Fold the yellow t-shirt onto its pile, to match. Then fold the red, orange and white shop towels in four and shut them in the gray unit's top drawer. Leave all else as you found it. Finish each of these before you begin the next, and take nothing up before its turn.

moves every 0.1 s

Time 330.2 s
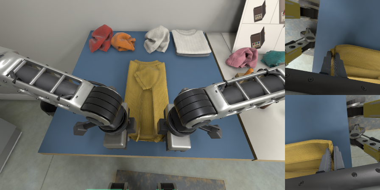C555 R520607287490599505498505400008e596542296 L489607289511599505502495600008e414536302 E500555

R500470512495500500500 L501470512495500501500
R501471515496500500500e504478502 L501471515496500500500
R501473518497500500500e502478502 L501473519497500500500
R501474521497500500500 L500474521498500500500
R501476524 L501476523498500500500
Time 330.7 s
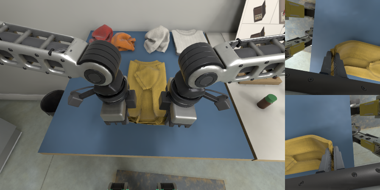C555 R521592296490599498498498400008e598531297 L489592297510599498502502600008e412526302 E500555

R501477526499500500500 L501477526
R501480528 L501479529
R501481530 L501481530
R501483532501500500500 L501484532
R501486534 L501486534501500500500e507491503
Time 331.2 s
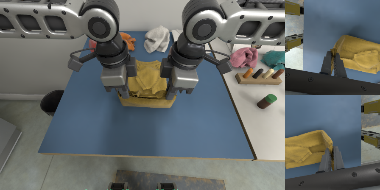C555 R521581311490599497498497400008e598525298 L490581313511599497502503600008e413521302 E500555

R501488535502500500500 L501488535502500500500e507491503
R501490536503500500500 L501490536503499500500
R501493537504500500500 L501493537504500500500
R501495538504500500500 L501495537504500500500
R501498537504500500500 L501499537504500500500
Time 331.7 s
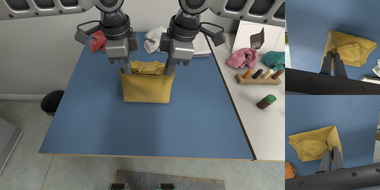C555 R522577331489599502499502400008e593523300 L490577332511599502502498600008e418520304 E500555

R501501537504500500500 L501501537505500500500
R501504537505500500500 L501503537505500500500
R501505536506500500500 L501505537505500500500
R501508535506500500500e487501505 L501508535505500500500e512502503
R501510534505500500500e488501506 L501510534506500500500e513504504
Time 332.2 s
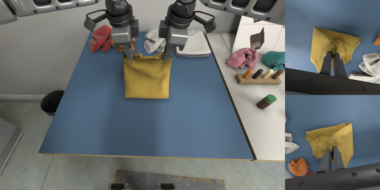C555 R522579350489599510499510401008e587524303 L491579351511599509502490600008e425521307 E500555

R501512533506501500500 L501512533506500500500e514505504
R501514531506501500500 L501514531506500500500
R501517529506500500500 L501517529506500500500
R501519527506500500500 L501519527506500499500
R501520524506500500500 L501521525506500499500
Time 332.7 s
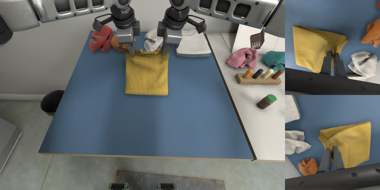C555 R523587366490597520498520402008e581528306 L492587367511597519502480598008e432526309 E500555

R501522522506500500500 L500521522506499500500
R501523519505500499500 L501523519506499500500
R501525516505500499500 L501524516505500500500
R500525513505500500500 L500526513505500500500
R501526511505500500500 L501526511505500500500
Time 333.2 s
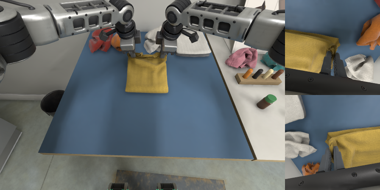C555 R523599376490595529498529404007e576535307 L492599377511595529502471596008e438534309 E500555

R501527507505500500500 L501527507505500500500
R501526504504500500500 L501525504504500500500
R501516502 L500516502
R500505501501500500500 L500505501501500500500
hold
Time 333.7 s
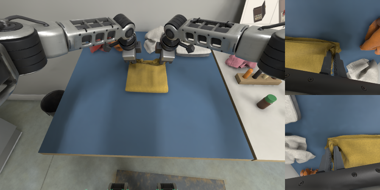C555 R523609378490594534499534406007e574541306 L492609379511594534502466594008e440539308 E500555

hold
L500500500
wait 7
R500505500 L500505500
R500510500500500500503e498502500 L500510500500500500503e503502500
R500508502501500500500 L500508502501500500500
